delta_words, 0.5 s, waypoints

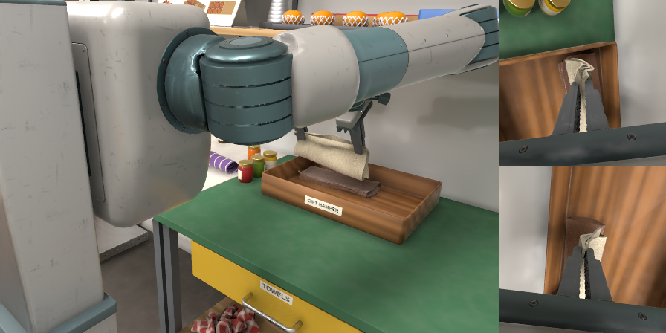R 337 352 1087, 32 86 39, -55 50 -67, 7. L 185 351 1212, 32 86 39, 55 -51 67, 9. Base. Camera 529, 1 36 93, 100 -3 0

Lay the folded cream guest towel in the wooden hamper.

R right 41 down 21 away 49 tipaway 1 tipright 1 close 1 L right 41 down 21 away 49 tipaway 1 tipright 1 close 3 B500500500
